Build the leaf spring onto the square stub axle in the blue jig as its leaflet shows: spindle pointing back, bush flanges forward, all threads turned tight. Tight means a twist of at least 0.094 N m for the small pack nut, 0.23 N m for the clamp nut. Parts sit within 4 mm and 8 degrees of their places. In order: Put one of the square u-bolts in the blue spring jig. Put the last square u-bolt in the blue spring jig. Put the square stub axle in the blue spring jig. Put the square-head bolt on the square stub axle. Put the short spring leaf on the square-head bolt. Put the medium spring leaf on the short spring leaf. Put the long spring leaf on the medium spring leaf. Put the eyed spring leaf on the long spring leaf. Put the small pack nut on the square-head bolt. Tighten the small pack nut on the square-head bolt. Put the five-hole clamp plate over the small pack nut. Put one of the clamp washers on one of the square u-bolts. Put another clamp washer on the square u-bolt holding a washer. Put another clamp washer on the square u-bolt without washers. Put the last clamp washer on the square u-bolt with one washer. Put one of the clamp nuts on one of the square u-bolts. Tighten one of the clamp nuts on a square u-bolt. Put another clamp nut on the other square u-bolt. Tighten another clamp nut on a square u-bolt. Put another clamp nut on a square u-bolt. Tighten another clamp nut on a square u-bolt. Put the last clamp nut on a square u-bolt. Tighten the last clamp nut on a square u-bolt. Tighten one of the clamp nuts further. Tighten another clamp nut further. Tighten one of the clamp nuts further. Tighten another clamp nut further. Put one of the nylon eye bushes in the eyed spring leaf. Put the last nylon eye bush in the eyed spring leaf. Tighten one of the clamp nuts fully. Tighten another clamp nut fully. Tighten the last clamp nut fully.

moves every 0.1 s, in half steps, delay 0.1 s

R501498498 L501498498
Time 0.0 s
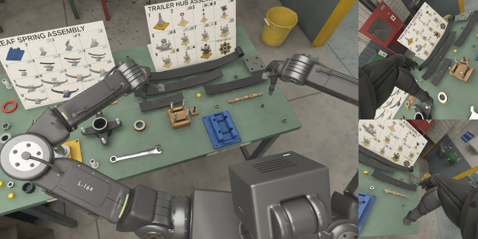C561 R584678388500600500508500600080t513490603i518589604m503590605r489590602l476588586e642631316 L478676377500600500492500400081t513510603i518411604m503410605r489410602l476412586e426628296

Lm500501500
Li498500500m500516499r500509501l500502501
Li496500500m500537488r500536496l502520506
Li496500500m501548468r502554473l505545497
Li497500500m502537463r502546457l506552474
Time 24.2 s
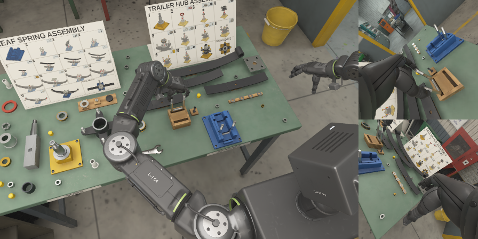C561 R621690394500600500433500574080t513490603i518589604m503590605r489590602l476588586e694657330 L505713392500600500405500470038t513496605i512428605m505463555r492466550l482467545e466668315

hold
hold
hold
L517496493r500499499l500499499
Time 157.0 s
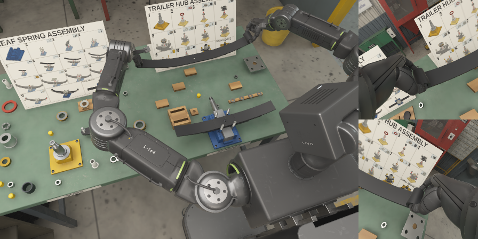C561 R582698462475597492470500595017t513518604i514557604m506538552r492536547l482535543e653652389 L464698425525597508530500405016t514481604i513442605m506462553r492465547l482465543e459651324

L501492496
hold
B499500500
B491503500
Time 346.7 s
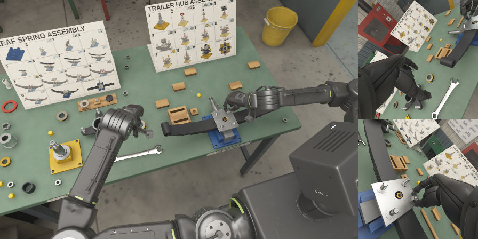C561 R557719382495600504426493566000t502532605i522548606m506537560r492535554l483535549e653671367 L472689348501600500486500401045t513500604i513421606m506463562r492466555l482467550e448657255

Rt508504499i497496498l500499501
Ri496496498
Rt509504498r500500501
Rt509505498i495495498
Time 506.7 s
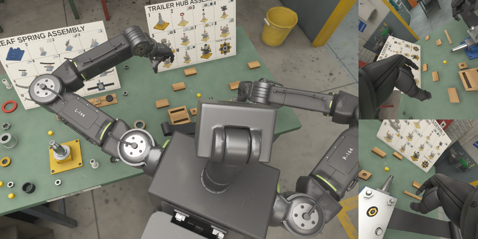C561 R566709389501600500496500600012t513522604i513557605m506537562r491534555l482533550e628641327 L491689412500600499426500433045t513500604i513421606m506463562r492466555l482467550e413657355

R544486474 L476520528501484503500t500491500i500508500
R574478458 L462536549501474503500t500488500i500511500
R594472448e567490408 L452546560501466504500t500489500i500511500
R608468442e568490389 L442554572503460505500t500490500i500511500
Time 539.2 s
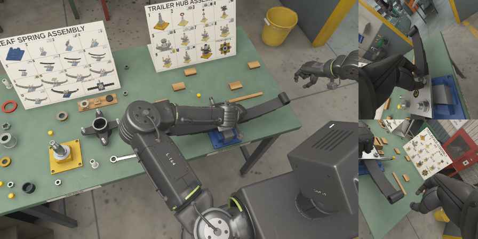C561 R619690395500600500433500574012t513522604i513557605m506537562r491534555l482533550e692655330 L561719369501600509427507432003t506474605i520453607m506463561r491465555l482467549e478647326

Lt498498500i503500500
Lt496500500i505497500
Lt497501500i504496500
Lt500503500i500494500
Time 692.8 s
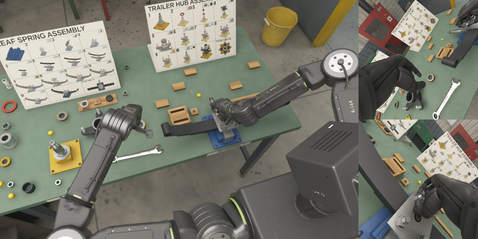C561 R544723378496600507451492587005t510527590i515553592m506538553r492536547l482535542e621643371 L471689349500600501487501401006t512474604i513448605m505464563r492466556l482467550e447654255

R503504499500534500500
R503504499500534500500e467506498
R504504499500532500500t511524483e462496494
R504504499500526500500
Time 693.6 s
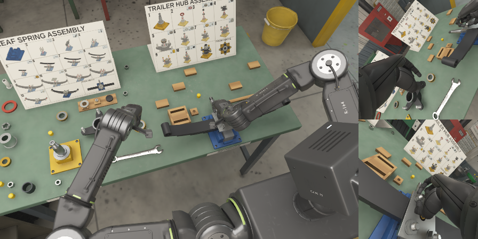C561 R544724378498600508479492597005t507527590i516552592m506538553r492536547l482535542e612642370 L471689349500600501487501401006t512474604i513448605m505464563r492466556l482467550e447654255

R507504498500514500500t513524482
R507504498500514500500e484500497
R507504498500514500500
R508504500500514500500
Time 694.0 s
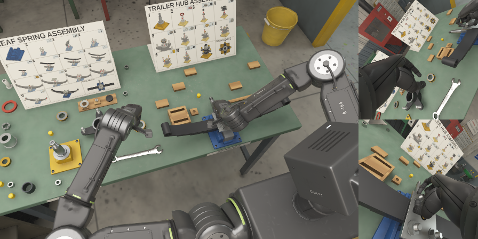C561 R544724378499600508484492598005t511527590i516553592m506538553r492536547l482535542e610642370 L471689349500600501487501401006t512474604i513448605m505464563r492466556l482467550e447654255

R508504500500514500500
R511504499500512500500t504521486i505477483e488500498
R512500489500512500500t499508499i505478484e481490494
R513498485500518500500t498502507i505479485e470482488
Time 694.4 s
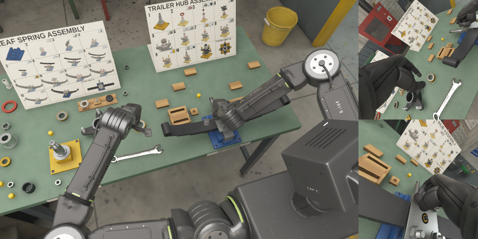C561 R543724380499600508492492599000t521549575i516544589m506538553r492536547l482535542e609642369 L471690350500600500487500401006t512474604i513448605m505464563r492466556l482467550e447654255

R513498485500526500500t497501506e461480484
R513502485500530500500t497503502i505479483e454476479
R513502485500530500500t498503500e456480480
R513502485500522500500i506479481e467488485
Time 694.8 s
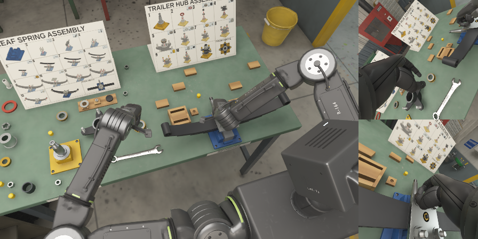C561 R543724380500600508507492599000t521551579i516543590m506538553r492536547l482535542e603638367 L471690349500600500487500401006t512474604i513448605m505464563r492466556l482467550e447654254

hold
hold
hold
R521502479t498502500i505479482
R527502475t497495505i504486489m500500502r500499501l500500501
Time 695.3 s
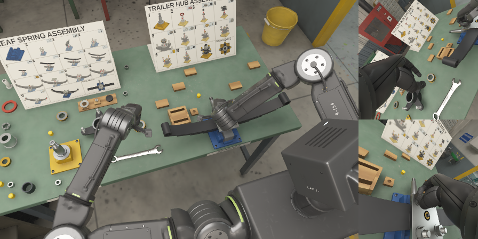C561 R543724380501600508514492599000t521551579i516543590m506538553r492536547l482535542e599636365 L471690350500600500487500401006t512474604i513448605m505464563r492466556l482467550e447654254

R529504474t494481510i500501498m500497504r500499503l501499502
Rt494474511i498513500m500500506r500498507l501497505
R528504477501498498500t494474511i498514501m500500508l501498506
Rt497479508i498511499
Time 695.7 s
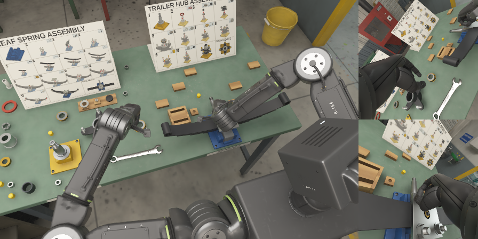C561 R543724379501600508513492599000t519547580i516546591m506536556r492535549l482535544e600635365 L470690350500600500487500401006t512474604i513448605m505464563r492466556l482467550e447654254

R519508493500498500500t495480508i498504499
Rr500500502l500500501
Rt498495501i500499500l500500501
R497500497t498497500i500497500
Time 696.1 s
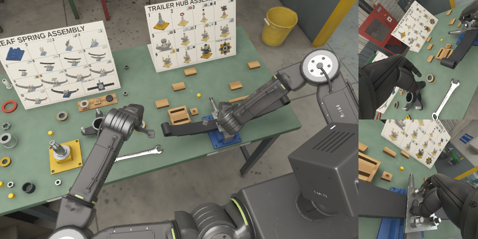C561 R547724377501600508512492599015t515522591i514561591m506537563r492534554l482533549e601635365 L472689349500600500487500401006t512474604i513448605m505464563r492466556l482467550e447654255

hold
hold
Rt500499500i500498500
Ri500498500
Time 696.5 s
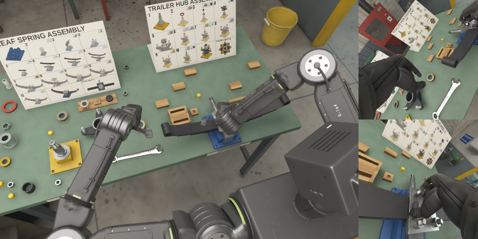C561 R546724377501600508512492599016t514520591i514560592m506537563r492534556l482533550e600636365 L471689349500600501487501401006t512474604i513448605m505464563r492466556l482467550e447654255

Ri500497500
Rt500501500
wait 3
Ri501497499
hold
hold
R501500498500486500500t500501500i500496498
R501498498500470500500
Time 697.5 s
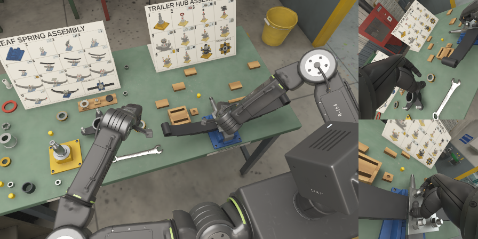C561 R546724377501600508512492599015t514520591i514559592m506537563r492534556l482533550e600635365 L471689349500600501487501401006t512474604i513448605m505464563r492466556l482467550e447654255

R500498500500460500500
R500498500500456500500
R500498500499454502500
R501498498499454502500t500499500e550510516
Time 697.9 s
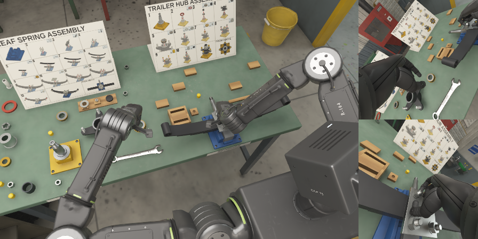C561 R546724377500600508492492599013t514522590i514558591m506537563r492534556l482533550e604634366 L471689349500600500487500401006t512474604i513448605m505464563r492466556l482467550e447654255

R501498498499454502500i501496499e557520518
R501498498500456500500t499498500e559526519
R498498499500456500500
R496498499499454502500
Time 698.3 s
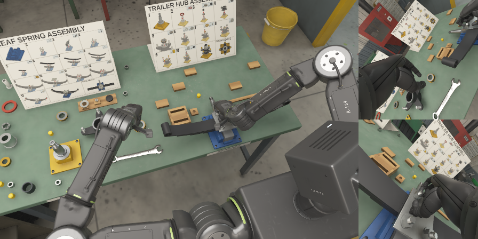C561 R546724378498600507466493594013t515522590i514558591m506537563r492534556l482533550e613636369 L471689349500600501487500401006t512474604i513448605m505464563r492466556l482467550e447654254

R496498499499454502500e548514509
R498496499499454502500e552520508
R497496501501456503500i500497499m499500500
R497498501502458501500e539514504
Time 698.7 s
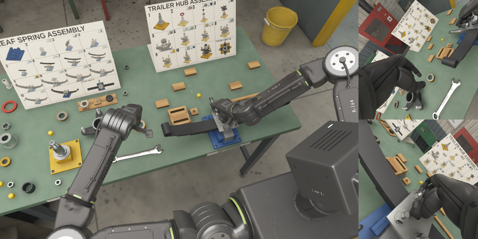C561 R545724378496600506442493581013t514521590i515557591m506537562r492534556l482533550e622639370 L472689349500600501487501401006t512474604i513448605m505464563r492466556l482467550e447654254

R498498499502470501500i500498499
R499498497500484500500i500500499m500500501
Ri499500500
Ri499501500m500500502
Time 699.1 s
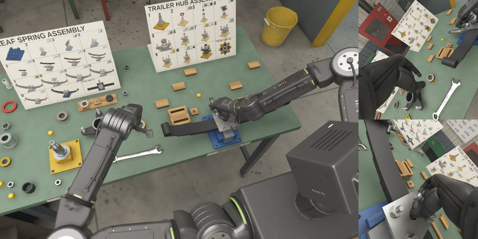C561 R545724379494600505427492568012t514521590i515555591m505536561r492534556l482533550e627640370 L472689349500600501487501401006t512474604i513448605m505464563r492466556l482467550e447654254

hold
Rt500502500i500498501
R499500497t501505500i501496501m500501501
hold
Rt501504500i500501500
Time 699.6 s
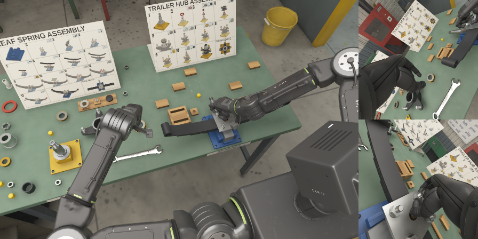C561 R545724379494600505427492568009t514523590i515555592m505536562r492534556l482533550e627640370 L472689349500600501487500401006t512474604i513448605m505464563r492466556l482467550e447654254

Ri499501499
Rt500502500
Rt500502500
Rt500502500
Rt500503500
Rt500503498i501495498m500500501r500500499
Rt501513493i503486493m500500499r500500498l500500498
Rt503521485i505479486m500500497r500500497
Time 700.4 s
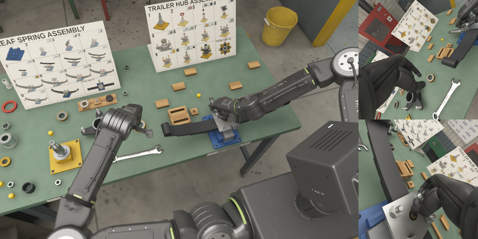C561 R545724378494600505427492568005t515528591i515555591m505537561r492534556l482533550e627640370 L472689349500600501487501401006t512474604i513448605m505464563r492466556l482467550e447654255

Rt504523484i505478485
Rt503524484m500500497r500500498l501500498
Rm500500497r500500498
Rt504524483r500500498l501500498
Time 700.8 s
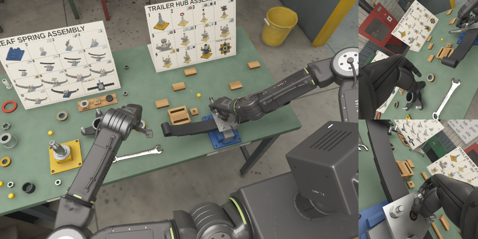C561 R545724378494600505427492568004t514528590i515554591m505537558r492534553l483533547e627640370 L471689349500600501487501401006t512474604i513448605m505464563r492466556l482467550e447654255

Rt504523483i505477484m500500497r500500498l500500498
hold
Rm500500498r500500498l500500498
hold
Rm500501498r499501498l500501499
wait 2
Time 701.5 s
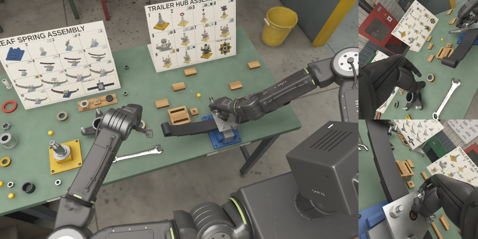C561 R545724378494600505427492568004t515529590i515554591m505537554r492534549l482533544e627640370 L472689349500600501487501401006t512474604i513448605m505464563r492466556l482467550e447654255

hold
Rr500501499l500501499
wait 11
R498502499500510500500
R496502499502522501500
R496502499502530501500
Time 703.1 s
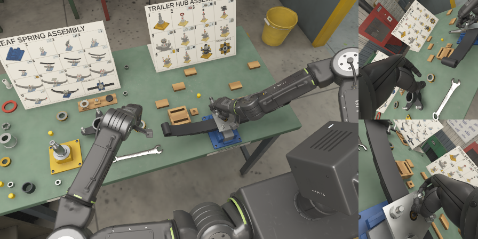C561 R545724378494600505429492570005t514528590i515554591m505538553r492535548l482535543e627640370 L472689349500600501487501401006t512474604i513448605m505464563r492466556l482467550e447654255

R498502499500532500500
R498502499500532500500
R498502499500532500500
R500502500502532501500t507524482r500501499
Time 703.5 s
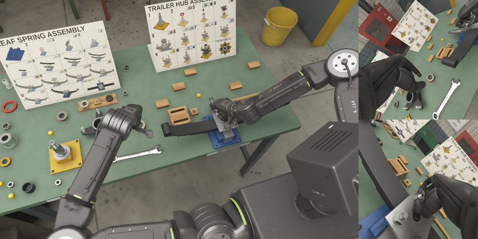C561 R544724378496600506443492582005t512528590i516553591m505538553r492535548l482535543e624642371 L471689349500600501487501401006t512474604i513448605m505464563r492466556l482467550e447654255

R500502500500532500500
R500502500500534500500e466506500
R502502501500532500500
R502502501502526501500
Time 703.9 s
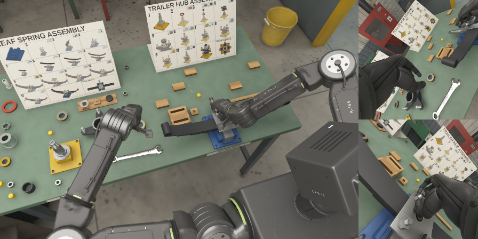C561 R544724378497600507459492591005t509528590i516553591m505538553r492536547l482535543e620644371 L471689349500600501487501401006t512474604i513448605m505464563r492466556l482467550e447654255

R502502501502520501500t511525482
R504502501500516500500
R504502501500514500500e482498496
R504502501500514500500
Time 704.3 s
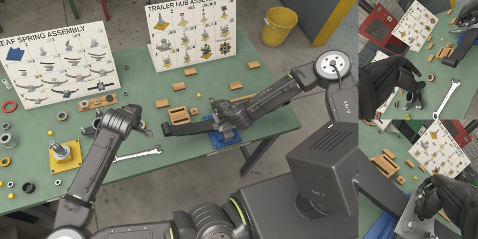C561 R544724378497600507469492595005t508528590i516553591m505538553r492536547l482535543e616644371 L471689349500600501487501401006t512474604i513448605m505464563r492466556l482467550e447653255

R504502501500514500500e478494495
R504502501500514500500t513525481
R504502501500512500500e479488493
R506502502500512500500
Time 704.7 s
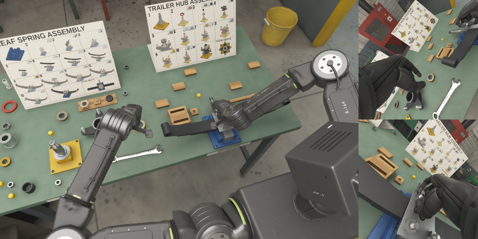C561 R544724378498600507475492596005t509528590i516553591m505538553r492536547l482535543e614643371 L471689349500600501487501401006t512474604i513448605m505464563r492466556l482467550e447653255

R506502502500512500500
R508502502500514500500t507523483i504479485
R510500495500514500500t498511495i504478484
R512498489502518501500t497502507i504481486e480502498
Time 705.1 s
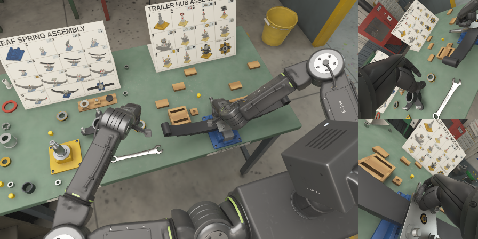C561 R543724380499600507482493598000t522551574i516545588m505538553r492536547l482535543e611642370 L471690350500600500487500401006t512474604i513448605m505464563r492466556l482467550e447654255

R512498487502524501500i504482487e467492492
R512500487500530500500t498502504i505480485e460484487
R512502487500532500500t498504501i505478483e454478481
R512502487500532500500l499500500e452476479
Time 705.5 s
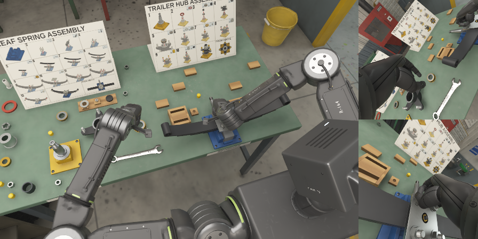C561 R543724380500600508497492600000t521553578i516544590m505538552r492536547l482535543e607640369 L471690349500600500487500401006t512474604i513448605m505464563r492466556l482467550e447654254

R513502485500530500500t498504500i505478482e454478479
R513502485500522500500t498504500e467488485
hold
Rt498504499l501500500
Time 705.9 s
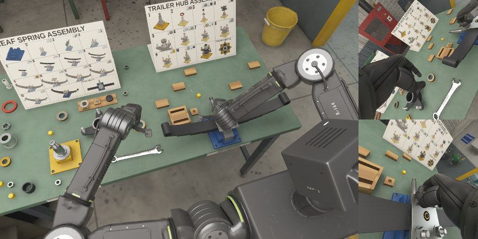C561 R543724380501600507512493599000t522554579i516543590m505538552r492536547l481535543e600636365 L471690350500600500487500401006t512474604i513448605m505464563r492466556l482467550e447654254

hold
hold
R506496495
hold
Rt498505498i506478480
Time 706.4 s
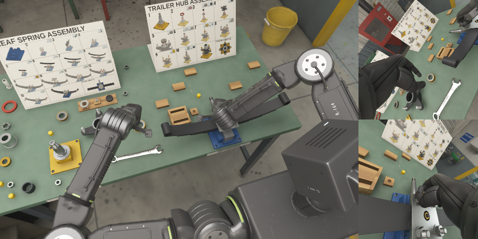C561 R543724380501600507513493599000t522554579i516543590m505538552r492536547l482535543e599636365 L471690349500600500487500401006t512474604i513448605m505464563r492466556l482467550e447654254

Rt498506498i506478479
hold
Rt499506497
R510500488t498502500i505482484m500500501r500500501
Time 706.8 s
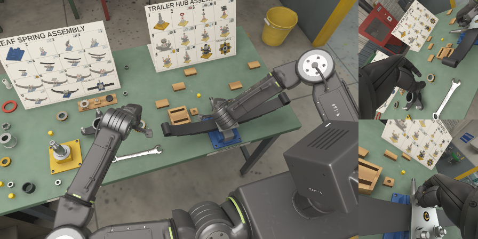C561 R543723380501600507513493599000t522554579i516541591m505538552r492536547l482535543e599636365 L471689349500600500487500401006t512474604i513448605m505464563r492466556l482467550e447654254

R517500480502500501500t495488508i502495494m500498503r500500503l500500502
R520502477t494473511i499511500m500498506r500499505l501498506
Rt493471511i498516500m500499509r500498505l501499504
Rt494473510i498516500r500499503
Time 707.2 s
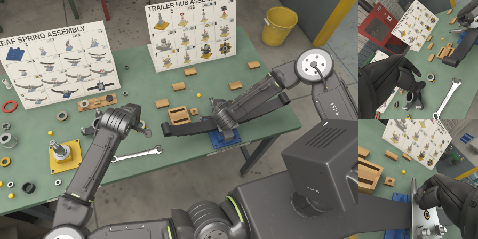C561 R543723379501600508513492599000t520546581i516547591m505536556r492535550l482534546e599635365 L470690349500600500487500401006t512474604i513448605m505464563r492466556l482467550e447654254

R519500493499498502500t495481507i498511499r500500502l500500501
Rt496489502i499506500r500500502l500500502
R501502503500498500500t499496500i500501500
Ri500497501
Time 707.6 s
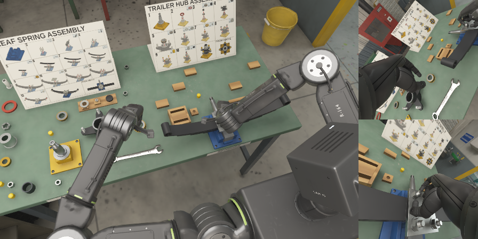C561 R546724378500600508512492599016t514521591i514562591m505536562r492535553l482534548e601635365 L472689349500600501487501401006t512474604i513448605m505464563r492466556l482467550e447654255

Ri500496501r500500501
Rl500499501
Ri500498500
Rr500499501
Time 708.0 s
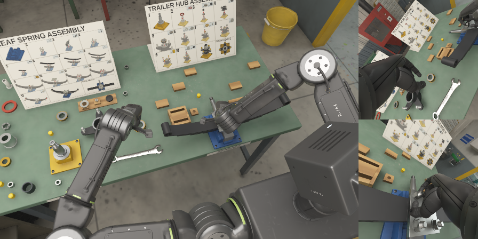C561 R545724377501600508512492599014t514521590i514559592m505536562r492535555l482533550e600636365 L471689349500600501487501401006t512474604i513448605m505464563r492466556l482467550e447654255

hold
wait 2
R503498499
hold
hold
